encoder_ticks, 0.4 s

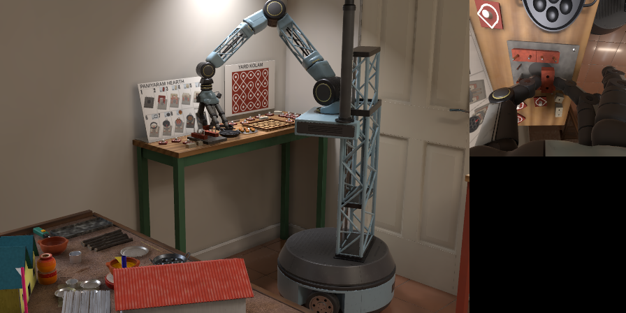R joints 19 38 46 108 -33 50 -113, 652 178 85, -4 2 -100, -91 40 5, 21, tips 0 -24 176, 30 107 171, 0 20 178, -30 107 171. Torso joints 474. Base. Camera -699 3164 770, 36 -90 -25, -93 -37 0
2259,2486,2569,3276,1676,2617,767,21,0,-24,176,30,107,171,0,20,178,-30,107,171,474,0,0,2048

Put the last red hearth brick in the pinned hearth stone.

2262,2531,2552,3185,1668,2665,722,6,0,-19,174,30,106,171,0,14,176,-30,106,171,475,0,0,2048
